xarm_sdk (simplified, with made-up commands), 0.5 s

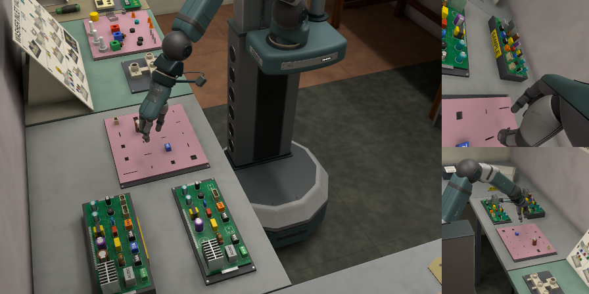R 367 -532 104, -11 -11 -99, 66 -75 1, 20, tips 16 23 124, 15 71 126, 6 44 74. Base. Camera 1323 -669 909, -70 24 -67, 33 94 0
arm.set_servo_cartesian([366.9, -531.9, 104.4, 179.5, 9.0, 40.9])
arm.set_gripper_position(176)
arm.move_thumb(15.7, 22.6, 123.9)
arm.move_index(15.5, 71.2, 125.7)
arm.move_middle(6.5, 43.7, 73.9)
base.move(0.0, 0.0, 0.0)

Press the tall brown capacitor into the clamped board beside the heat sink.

arm.set_servo_cartesian([244.7, -549.8, 98.2, 180.0, 9.7, 30.9])
arm.set_gripper_position(177)
arm.move_thumb(15.8, 22.4, 123.9)
arm.move_index(16.1, 70.6, 125.7)
arm.move_middle(5.7, 44.0, 74.0)
